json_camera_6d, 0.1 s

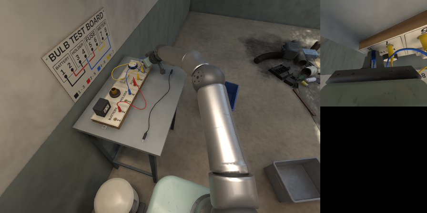R -85 -262 967, -43 3 90, -74 56 -37, 12. Camera 1504, 0 -58 -81
{"arm": {"position": [-0.085, -0.262, 0.967], "rotation": [0.519, 0.827, 0.214, -0.741, 0.561, -0.370], "gripper": 0.012}}

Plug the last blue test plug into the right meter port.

{"arm": {"position": [-0.084, -0.262, 0.966], "rotation": [0.519, 0.828, 0.214, -0.741, 0.560, -0.370], "gripper": 0.028}}
